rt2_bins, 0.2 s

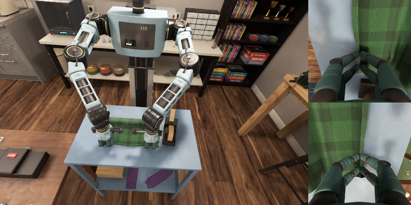R 580 -104 16, 0 1 -100, 100 3 0, 0, tips 19 -6 132, 19 9 132, -19 8 131, -19 -7 131. L 576 115 16, 0 0 -100, -100 -3 0, 0, tips 18 7 132, 19 -7 132, -19 -7 132, -19 9 131. Base. Camera 921 107 696, -69 2 -73, -4 100 6

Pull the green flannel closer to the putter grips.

0 126 128 131 127 128 127 255 128 129 128 128 128 128 128 126 128 128 130 128 126 128 131 128 128 128 255 128 131 128 128 128 128 128 130 128 128 126 128 128 128 128
